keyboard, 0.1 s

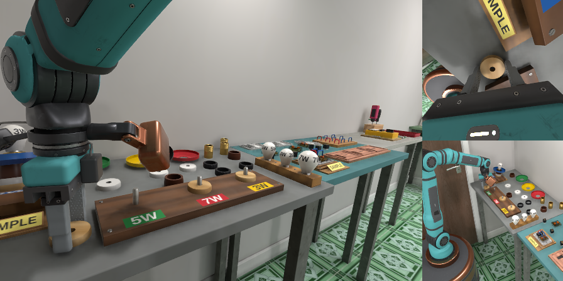R -199 207 282, 1 100 0, -25 0 97, 53. Camera 978, 1 21 98, 100 -5 0

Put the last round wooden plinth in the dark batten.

> r3 x6
